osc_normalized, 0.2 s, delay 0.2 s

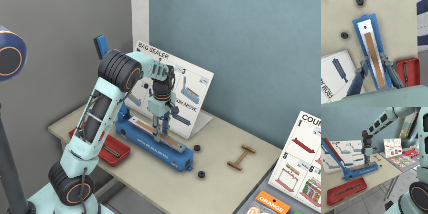R 498 24 103, -1 0 -100, -100 5 1, 37. Base. Camera -425 -657 1143, 63 47 -62, 61 -80 1

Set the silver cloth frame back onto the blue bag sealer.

[0.000, -0.001, -0.031, 0.000, 0.000, 0.000, 0.60, 0.000, 0.000, 0.000]
